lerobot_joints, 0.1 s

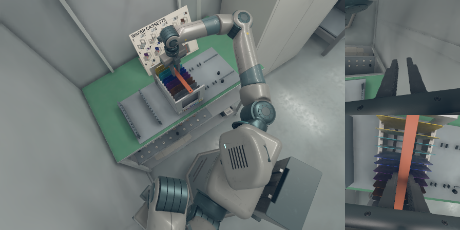R joints 108 55 -90 110 -75 100 81, 542 -314 1090, 0 0 -100, -42 -91 0, 21. L joints 12 141 52 136 -35 95 -124, 248 286 1304, 24 37 -90, 6 92 39, 20. Torso joints 686. Base. Camera 147 148 1948, 29 -25 -92, -83 -54 -12
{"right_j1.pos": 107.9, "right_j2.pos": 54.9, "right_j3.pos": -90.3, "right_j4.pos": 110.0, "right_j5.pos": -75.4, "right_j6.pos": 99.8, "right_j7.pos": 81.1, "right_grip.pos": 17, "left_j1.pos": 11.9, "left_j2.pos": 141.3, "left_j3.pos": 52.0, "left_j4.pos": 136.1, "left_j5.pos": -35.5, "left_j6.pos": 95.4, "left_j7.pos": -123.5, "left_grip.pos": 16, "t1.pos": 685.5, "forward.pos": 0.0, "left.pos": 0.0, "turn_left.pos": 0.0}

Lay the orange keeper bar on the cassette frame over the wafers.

{"right_j1.pos": 107.6, "right_j2.pos": 54.8, "right_j3.pos": -90.4, "right_j4.pos": 109.8, "right_j5.pos": -75.6, "right_j6.pos": 99.6, "right_j7.pos": 80.9, "right_grip.pos": 0, "left_j1.pos": 11.9, "left_j2.pos": 141.3, "left_j3.pos": 52.0, "left_j4.pos": 136.1, "left_j5.pos": -35.5, "left_j6.pos": 95.4, "left_j7.pos": -123.5, "left_grip.pos": 16, "t1.pos": 685.6, "forward.pos": 0.1, "left.pos": 0.1, "turn_left.pos": 0.0}
